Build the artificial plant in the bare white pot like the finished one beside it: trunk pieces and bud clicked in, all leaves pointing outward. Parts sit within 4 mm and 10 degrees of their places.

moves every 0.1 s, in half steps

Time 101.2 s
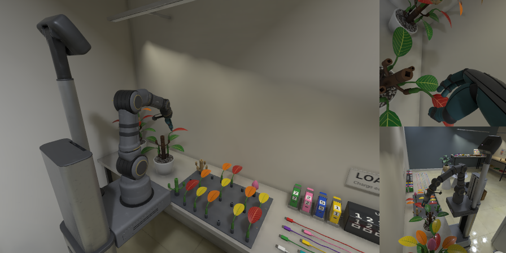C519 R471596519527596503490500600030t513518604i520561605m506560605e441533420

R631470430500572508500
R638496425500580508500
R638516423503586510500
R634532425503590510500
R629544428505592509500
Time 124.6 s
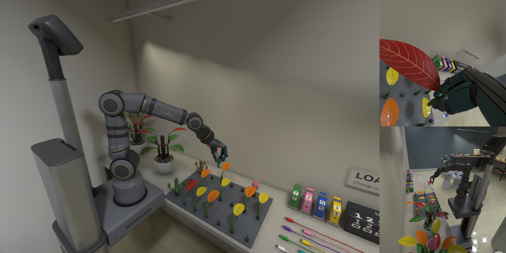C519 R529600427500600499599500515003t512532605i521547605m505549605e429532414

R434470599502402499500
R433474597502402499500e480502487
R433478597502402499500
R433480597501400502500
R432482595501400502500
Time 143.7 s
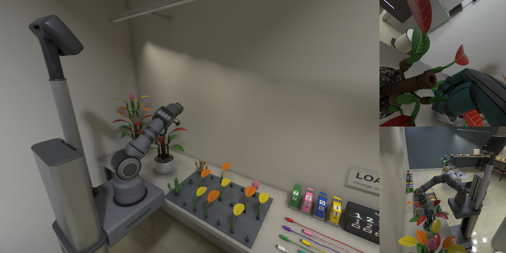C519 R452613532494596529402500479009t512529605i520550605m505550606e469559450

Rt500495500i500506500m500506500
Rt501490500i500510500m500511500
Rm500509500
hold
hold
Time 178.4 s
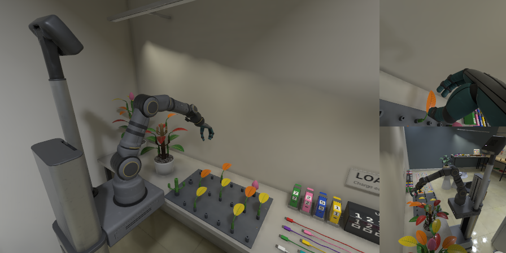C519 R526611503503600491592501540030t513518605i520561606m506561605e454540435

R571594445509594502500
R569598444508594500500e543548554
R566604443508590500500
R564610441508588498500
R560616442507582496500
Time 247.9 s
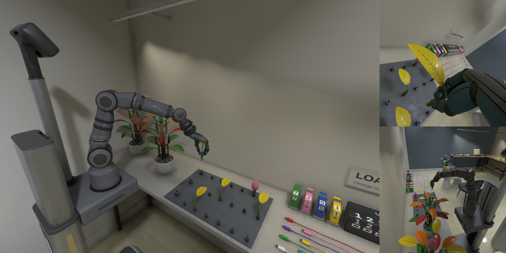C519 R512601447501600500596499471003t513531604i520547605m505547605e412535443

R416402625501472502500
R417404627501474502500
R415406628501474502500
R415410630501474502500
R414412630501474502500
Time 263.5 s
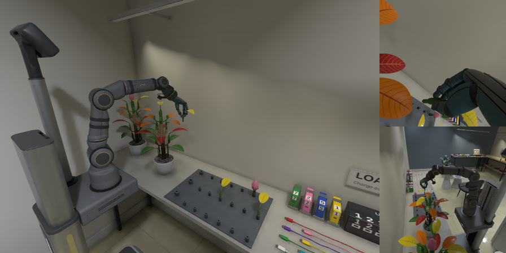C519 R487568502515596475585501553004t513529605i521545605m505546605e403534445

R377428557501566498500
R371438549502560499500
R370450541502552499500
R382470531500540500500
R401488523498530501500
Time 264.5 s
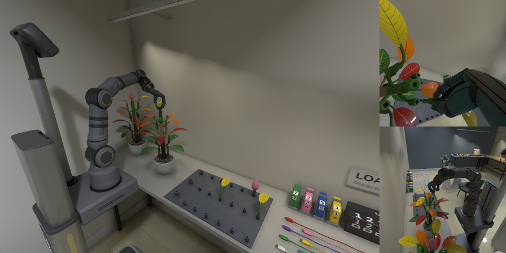C519 R455561512504596471599500513004t513529605i521545605m505546605e399534448

R502502499
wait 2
R503506497498504501500
R505512496498506501500
R505518496
R506522498500504500500
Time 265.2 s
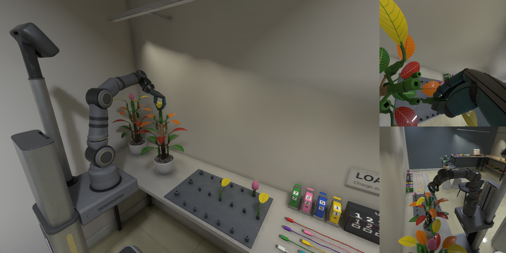C519 R455563511503596471599500511004t513529605i521545605m505546605e399534449

R504524499
R502524499
R502518499
hold
hold
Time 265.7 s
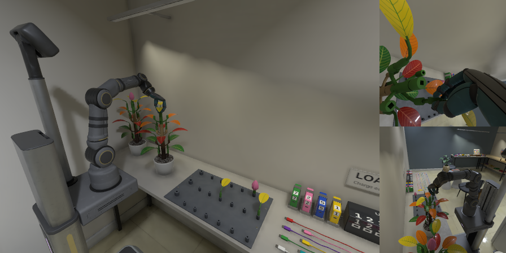C519 R455567511503596471600500510004t513529605i521545605m505546606e399534448

hold
hold
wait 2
R504500499
hold
hold
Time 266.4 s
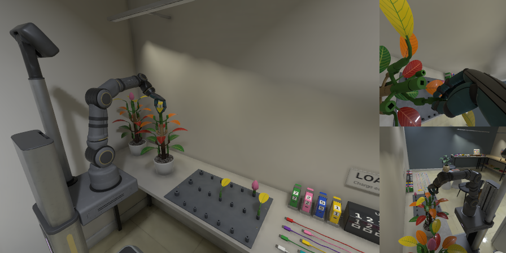C519 R455567511503596471600500510004t513529605i521545605m505546606e399534448

R502508499
R500514500
R501520502
R501520502
R501516502
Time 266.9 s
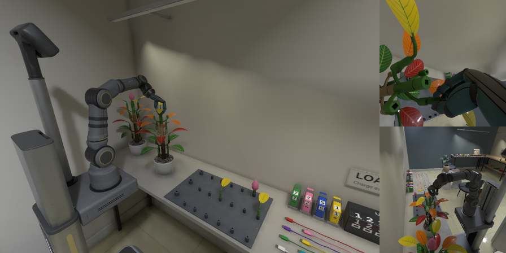C519 R455570512503596471600500510004t513529604i521545605m505546606e399534448

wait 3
Rt500507498m500496498
hold
Rt500504499i499498499m500498499
Rt501500500i500501500m500501500
Rt500499500
Rt500498500i500502500m500502500
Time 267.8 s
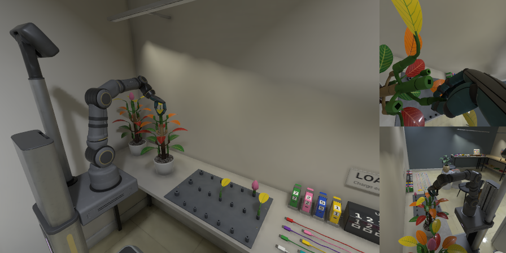C519 R455570512503596471600500510007t512528605i521547606m505547606e399534448

Rt500498500i500502500m500502500
Rt500497500i500503500m500503500
Rt500492500i500511500m500509500
Rt500490500i500513500m500512500
Rt500494500i499510500
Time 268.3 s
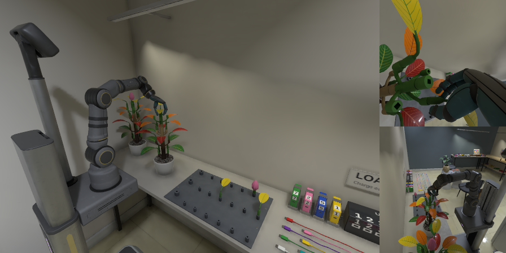C519 R455570512503596471600500510026t512519605i521558606m505558605e399534448

hold
hold
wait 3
R502496499
R502486499
R502468499
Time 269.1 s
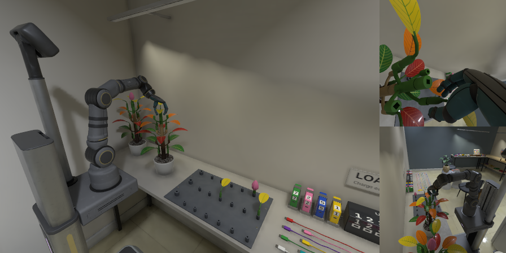C519 R455569511503596471600500510030t512518605i520561606m505561606e399534448

R502442499
R502426499
R502422499
R502432499
R502446499
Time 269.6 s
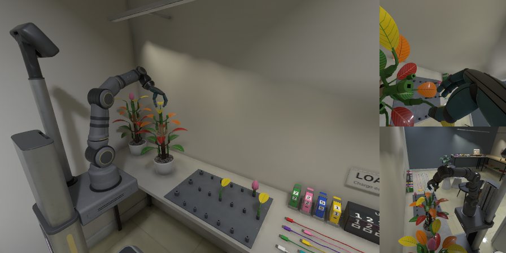C519 R455556512503596471600500510030t512518605i520561606m505561606e400534450

R502462499
R502478499
hold
hold
hold
hold
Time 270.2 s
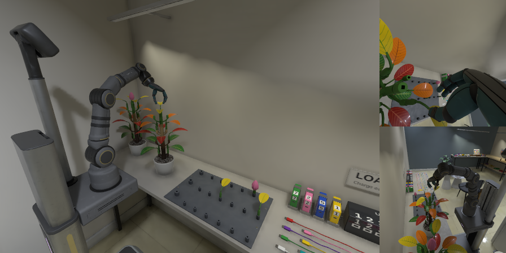C519 R455552511503596471600500510030t512518605i520561606m505561606e401535452

B501497500
B504487500
B509473500
B514459500
B518449500
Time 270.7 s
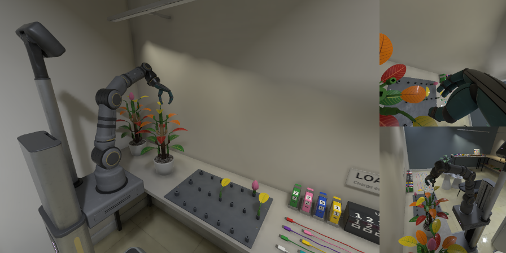C519 R467552507503596471600500510030t512518605i520561606m505561606e411535448

B520442500
B520441500
B519444500
B517452500
B513462500
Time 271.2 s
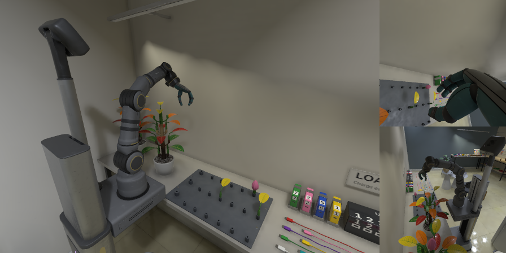C519 R496553497502596471600500510030t512518605i520561606m505561606e439535439

B508476500
B503490500
hold
hold
hold
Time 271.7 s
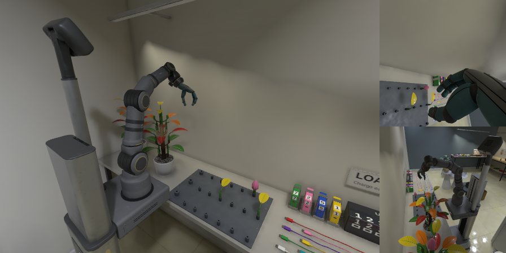C519 R499552496503596471600500510030t512518605i520561606m505561606e445535436

hold
R510502493
R520506482500502500500
R542528460502506501500
R565552437504512501500
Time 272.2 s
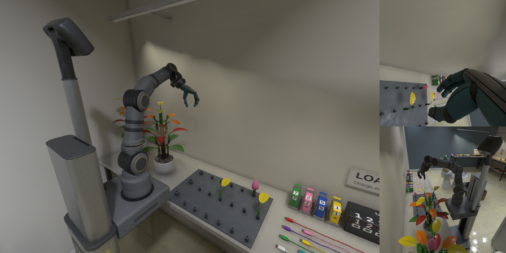C519 R502555493502596471600500508030t512518605i520561606m505561606e445534435

R582576419506516500500
R593588406508522500500
R596596401510524499500
R597598398512528498500
R597602398512530498500
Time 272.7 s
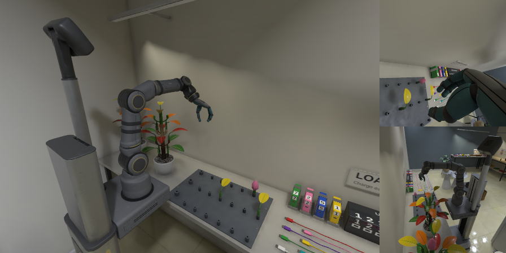C519 R520572475498597477600500493030t512518605i520561606m505561606e442533428

R596602396514532498500
R597604398514532498500
R595604399513534496500
R593604399513534496500
R593606399513534494500
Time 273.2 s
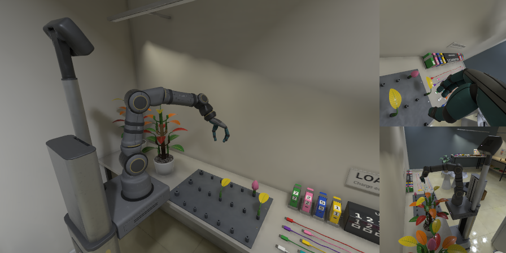C519 R539593456495599487596501471030t512518605i520561606m505561606e447534428

R591606400513534494500
R591608400511534495500
R590608402511532495500
R590610404510530493500
R589614407508528493500
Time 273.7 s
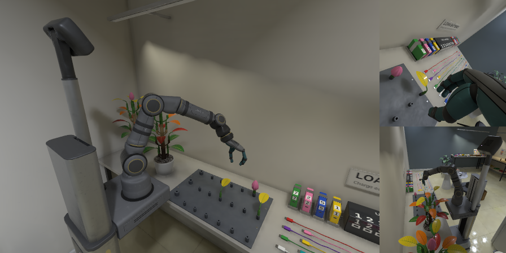C519 R557614437497600496587501450030t512518605i520561606m505561606e462538432

R588616409508524493500
R585622414507520494500
R582624417505516494500
R576626425503512495500
R568626434
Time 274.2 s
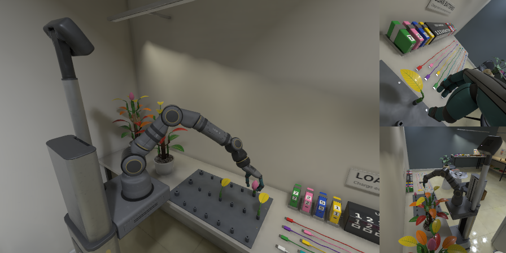C519 R573638421499600500580501440030t512518605i520561606m505561606e481551434

R554618451
R540608465
R523588481
R512568492
R505542496
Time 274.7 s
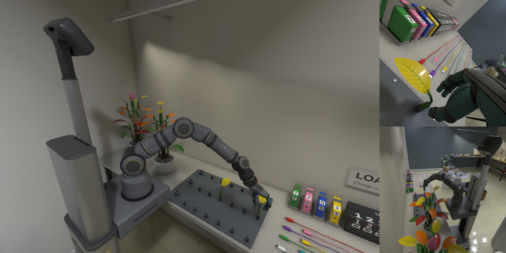C519 R580657415500600500579500439030t512518605i520561606m505561606e493565434

hold
hold
hold
R499500502
hold
R499504502t500507500i500494500m500495500
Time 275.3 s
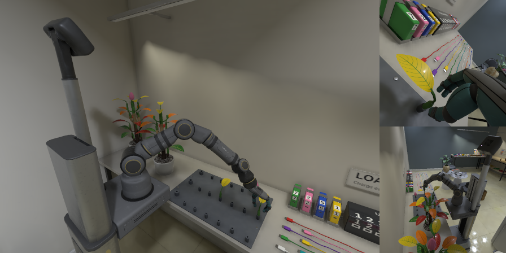C519 R580659415500600500579500439030t512518605i520561606m505561606e493567434

R497512503500498500500
R497522503t500507500i500494500m500494500
R497528503t500505500i500494500m500494500
R499528502t500505500i500494500m500494500
R501524502t500505500i500494500m500494500
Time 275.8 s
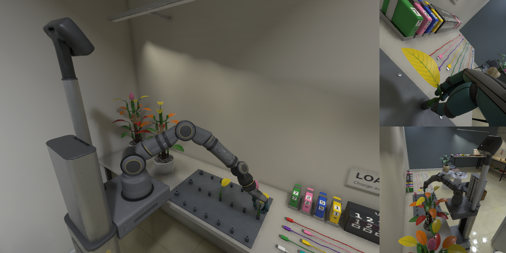C519 R580663415500600500580500440011t512528605i520551606m505552606e494569435

R500518500t500505500i500493500m501494500
Rt500505500i500493500m501494500
Rt500502499i500498499m500499499
Rt501507497i499497498m499498498
Rt501509497m499497498
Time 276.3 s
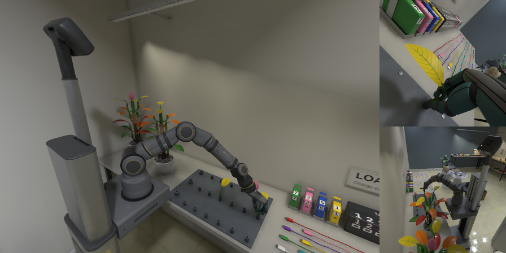C519 R580665415500600500580500440005t513530605i520547606m505548605e495570436

Ri499496498
Rt501506499i499497499m500497499
hold
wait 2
R500490500
R500478500e494484487
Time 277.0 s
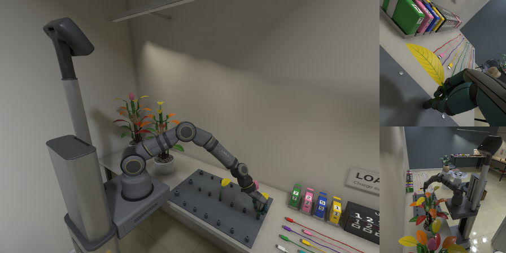C519 R579665415500600500580500440005t513531605i520548606m505548605e495570436

R500460500
R499442502
R489414514
R476388526
R455372547501498502500
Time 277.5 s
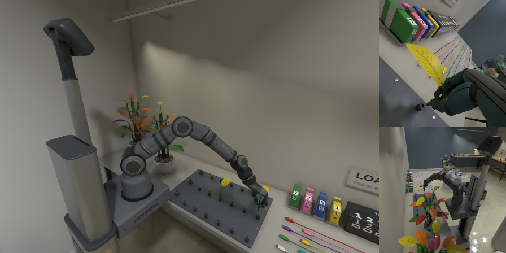C519 R578652416500600500580500440004t513531605i520548606m505548605e490562434

R438366564501494502500
R421370580501482502500t500506498i499496499
R412374589500472500500t500507498i499495499
R405382595500462500500
R402386598501454502500
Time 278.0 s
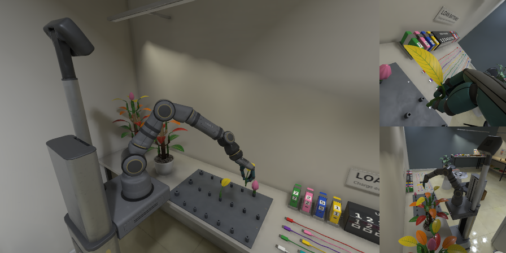C519 R564627431501600500587499450004t512531605i520547606m505548605e471543434

R400392599501448502500
R398396599501442502500
R396398600498436501500
R396400600498432501500
R394402600501430502500
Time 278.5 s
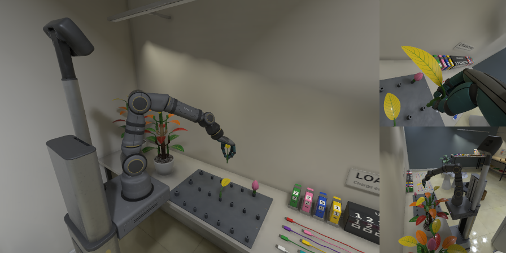C519 R544606450501600500599499486004t512531605i520547606m505548605e448534426

R394406598501428502500
R394408598501424502500
R391410597501422502500
R389410598501422502500
R389412596501420502500t502507497
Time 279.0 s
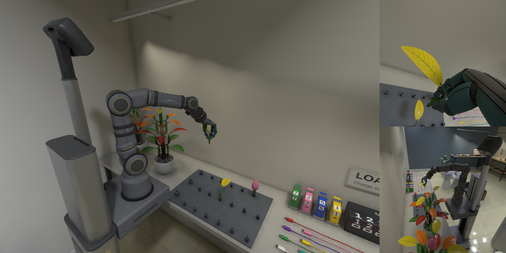C519 R522589468500600500594500535004t512531605i520547606m505548605e432533417

R387414596501420502500
R384416595501420502500
R382418596500422500500
R378420595501422502500
R375424593501424502500
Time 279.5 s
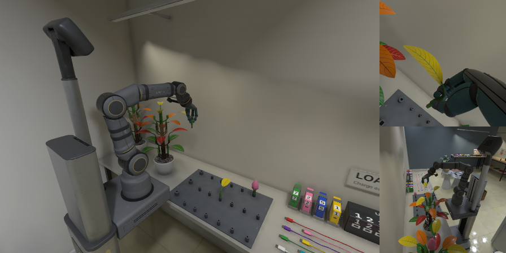C519 R499572486500600499563500578004t513531604i520547606m505548605e429534411

R372426595501426502500
R367430594502428501500
R363434593502432501500
R358440590501436502500
R355448589501440502500
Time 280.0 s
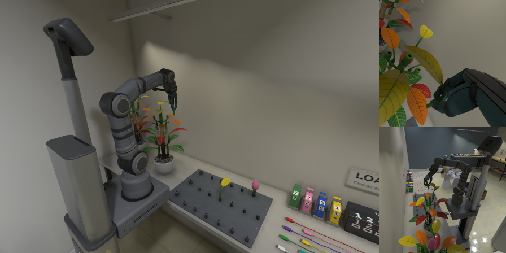C519 R473559504500600500520500598004t513531604i520547606m505548605e432533413

R356462585501448502500
R363478578501454502500
R380500565501464502500
R402520550500474500500
R434536532t501505499
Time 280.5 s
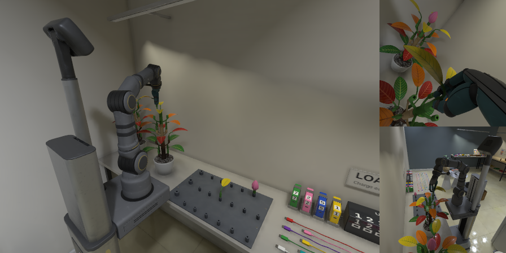C519 R447555518500600500491500600004t513531604i520547606m505548605e435533420

R463542517502492501500t501504499m500498499
R485532506i499497498
Rt501505499
R502508501500500500500
hold
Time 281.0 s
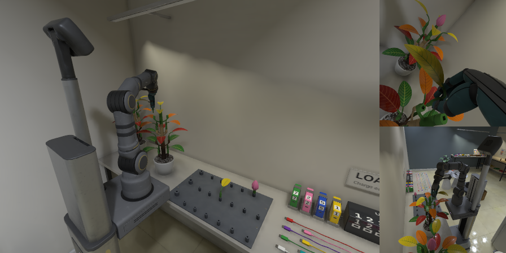C519 R442561520500600501487499599004t512530604i520547605m505548605e435533420

hold
hold
R504504499500506500500
R506510500500510500500
R506516500500510500500
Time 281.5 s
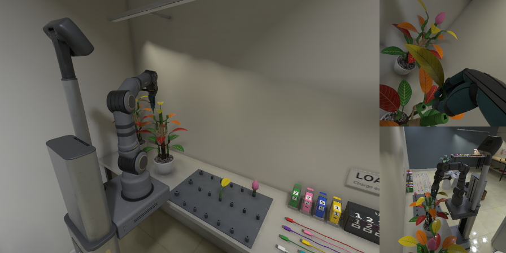C519 R442562520500600500490500600004t512530605i520547605m505548605e435533419

R506520500
R504524501
R504524499
hold
R502510499
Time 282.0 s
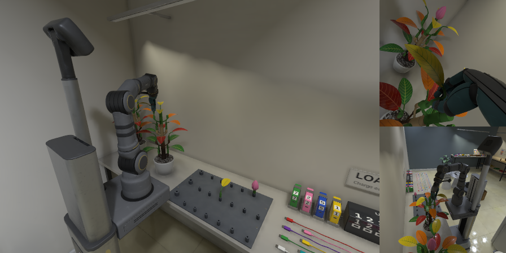C519 R443566520500600500492500600004t512530605i520547605m505548605e434533419

hold
hold
hold
R502506499
R502514499
R502520499
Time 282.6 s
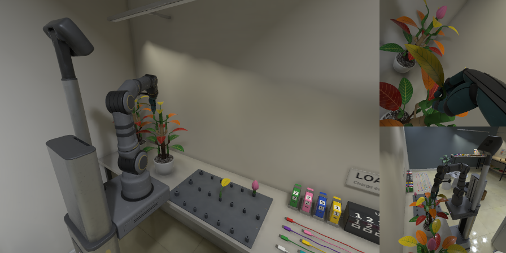C519 R442567520500600500492500600004t512530605i520547605m505548605e434533418

R502520499
R502514499
hold
hold
hold
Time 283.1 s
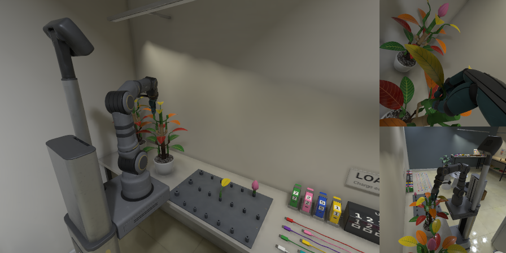C519 R442570520500600500492500600004t512530605i520547605m505548605e434533418

R502500501
hold
Rt501503499i500499500m500499500
Rt500501500i500500501m500499500
Rt500499500i500501500m500501500
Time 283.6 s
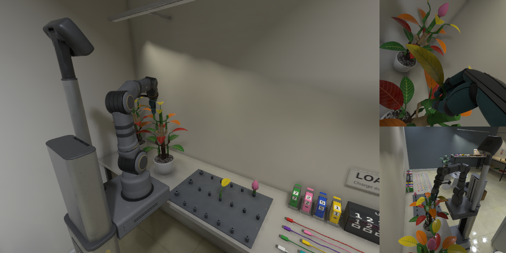C519 R442570520500600500492500600005t512530605i520548606m505548606e434533418

Rt500498500i500501499m500502500
Rt500497500i500502499m500503500
Rt500497500i500503500m500503500
Rt500492500i500509500m500508500
Rt500490500i500511500m500509500
